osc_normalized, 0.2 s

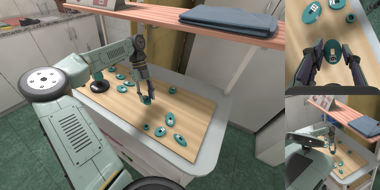R 672 98 102, -33 -30 -90, -66 75 -1, 41. Base. Head 13 44. Camera 236 18 538, 71 16 -69, 22 -97 0

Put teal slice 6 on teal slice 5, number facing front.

[0.005, 0.069, 0.046, 0.033, -0.002, -0.229, 0.39, 0.000, 0.000, 0.000, 0.000, 0.000]
